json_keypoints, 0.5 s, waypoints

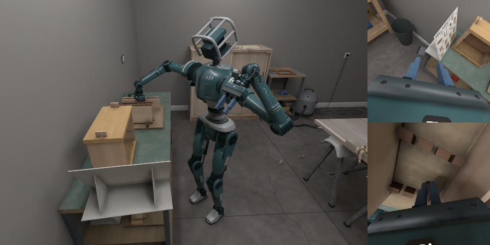R 345 -577 91, 1 -1 -100, 13 -99 1, 9. L 327 395 463, 72 0 -70, -1 -100 -1, 42. Base. Camera 901 969 840, -48 -73 -49, -84 55 0
{"right": {"points": [344.1, -576.2, 211.2, 343.6, -562.6, 91.1, 347.4, -591.3, 91.3]}, "left": {"points": [241.3, 395.4, 547.0, 326.8, 364.2, 462.9, 327.5, 426.2, 463.4]}, "base": [0.0, 0.0, 0.000]}

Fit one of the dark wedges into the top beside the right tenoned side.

{"right": {"points": [343.1, -575.1, 350.4, 343.0, -565.8, 230.3, 345.7, -585.7, 230.5]}}
